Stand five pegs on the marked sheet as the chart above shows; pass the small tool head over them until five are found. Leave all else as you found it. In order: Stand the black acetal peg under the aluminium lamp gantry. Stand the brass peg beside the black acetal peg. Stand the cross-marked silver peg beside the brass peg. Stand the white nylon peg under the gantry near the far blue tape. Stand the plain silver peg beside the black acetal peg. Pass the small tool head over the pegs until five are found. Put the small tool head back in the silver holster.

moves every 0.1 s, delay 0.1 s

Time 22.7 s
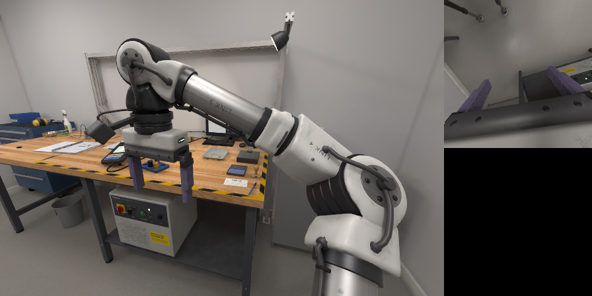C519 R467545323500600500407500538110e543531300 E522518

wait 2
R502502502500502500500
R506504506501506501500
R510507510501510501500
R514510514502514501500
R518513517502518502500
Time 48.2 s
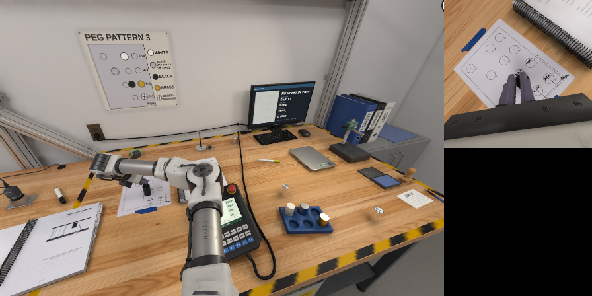C532 R412630393519582554595500468003e487576333 E482532

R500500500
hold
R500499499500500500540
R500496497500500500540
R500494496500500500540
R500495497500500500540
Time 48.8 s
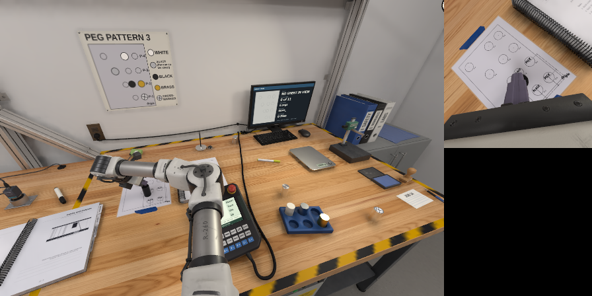C532 R412630393518582554595500468000e487576333 E482532

R500498499500500500540
R500500500500500500529
hold
hold
hold
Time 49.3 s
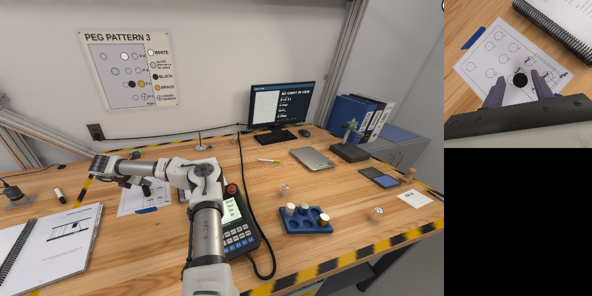C532 R412629392518582554595500468050e487575333 E482532

R500505500500500500495
R500511499
R500517498
R500519498
R500516499
R500510499500500500460
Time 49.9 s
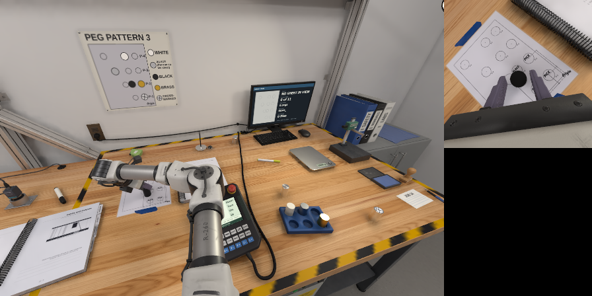C532 R412635392518582554595500468045e487578333 E482532

R500505500500501500460
R500503500500500500469
R500503500500500500500
hold
hold
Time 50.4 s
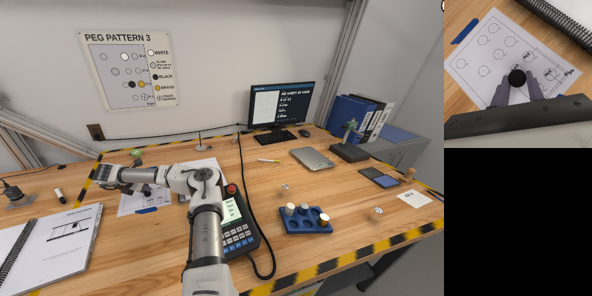C532 R412637392519582555595500468030e487579333 E482532

R500497503
R501492508
R502494515
R502499518
R501505513
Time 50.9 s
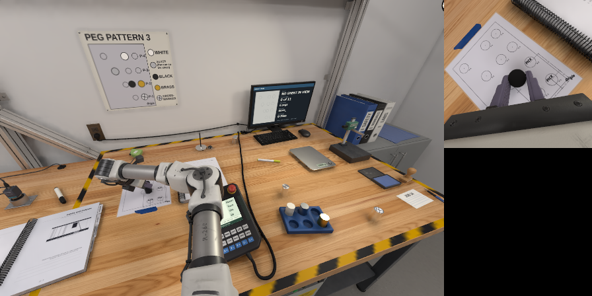C532 R413635396519582554595500468030e487578333 E482532

R500509506
hold
R501503500
hold
hold
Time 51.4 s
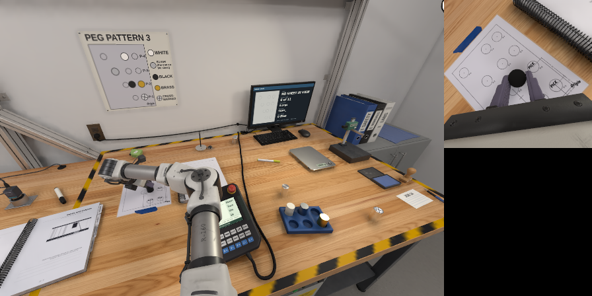C532 R413637398519582555595500468030e485580333 E482532

R500502499
R500500499499500500515
hold
hold
hold
hold
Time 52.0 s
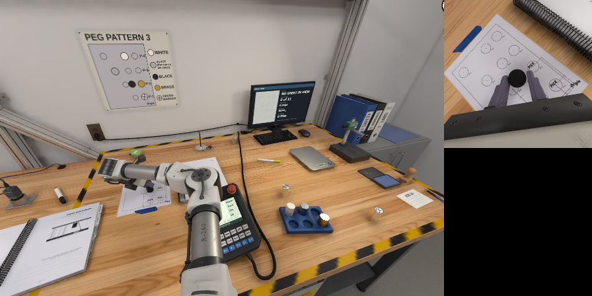C532 R413637398518582554595500468041e486580332 E482532

hold
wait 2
R500491500
R501480501
R504466500
R507461499
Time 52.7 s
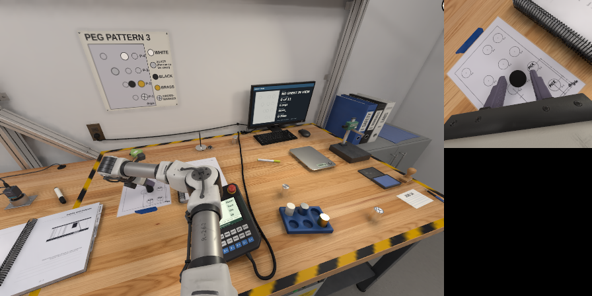C532 R413633398518582554595500468045e486578332 E482532

R505472499e507497500
R502488500e502520501
hold
R500501501501501500500
R500499500
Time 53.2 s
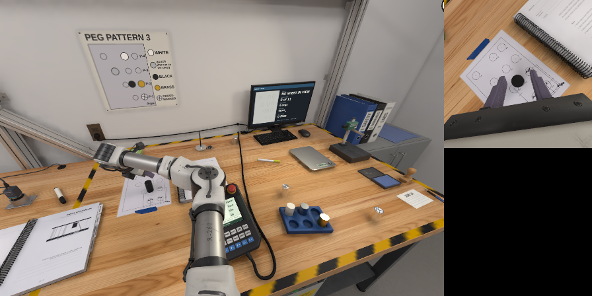C532 R415622398518582554595500468045e488579333 E482532

R507494498500501500520
R524483494500501500500
R542476490500502500500
R552477487500503500500
R555484485500503500500e550513494
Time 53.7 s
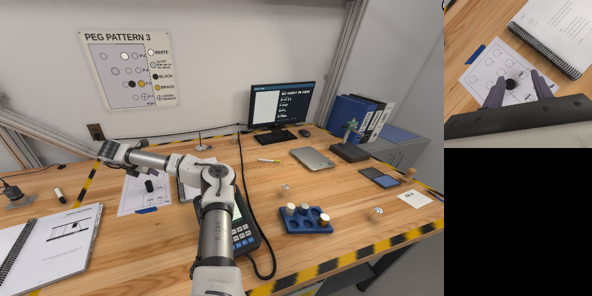C532 R424617395519582554594500466056e497576332 E482532

R556487485500503500500e552503490
R557488485499504500500e553491486
R557485485500504499500e550494484
R557487484499503500500
R556489485499503500500
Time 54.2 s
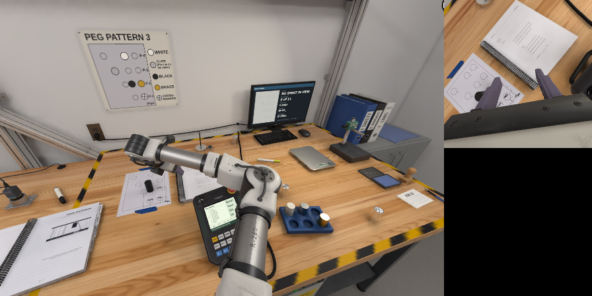C532 R452609387522582553592500461065e524575327 E482532

R557488486500504500500
R557487485500504499500
R557488485500503500500
R557491485500503500500
R557493485500504500500
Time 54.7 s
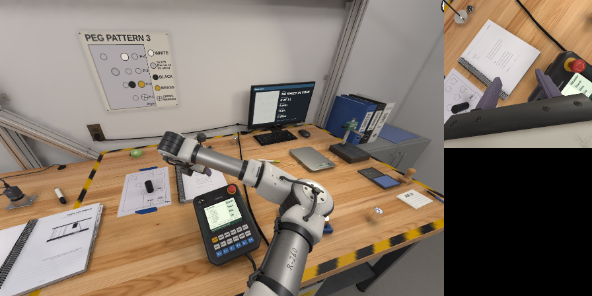C532 R481604379525582552590500456065e548575313 E482532

R557495484499504499500
R557497485499503499500
R557499485500503500500
R557500485500504500500
R557501484500504500500
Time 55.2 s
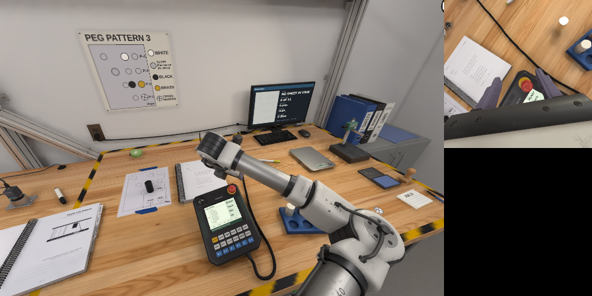C532 R511601371528582550587500451065e567577293 E482532

R557503485500503500500
R557506485500503500500e520515453
R556508485500503500500e515516456
R556510485500504499500
R556510485500504499500
